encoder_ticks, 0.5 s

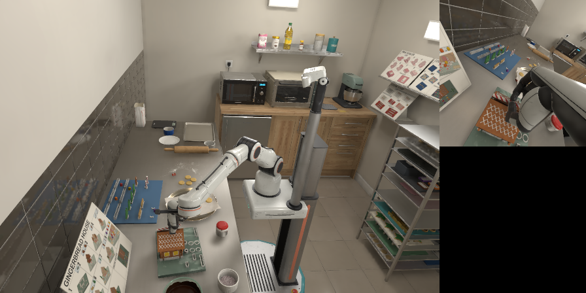R joints -47 48 59 -74 116 99, 613 373 148, 17 -3 -98, 11 -99 5, 0, tips 24 53 154, 27 77 157, 9 63 92, -15 60 81, -31 59 74. Torso joints 581. Base. Camera 558 1388 1100, -12 -88 -46, -99 11 6
1512,2593,2719,1207,3369,3174,0,24,53,154,27,77,157,9,63,92,-15,60,81,-31,59,74,581,0,0,2048

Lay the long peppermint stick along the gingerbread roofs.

1509,2599,2709,1211,3368,3172,1,25,56,153,27,75,156,9,63,94,-15,60,83,-30,58,76,581,0,0,2048
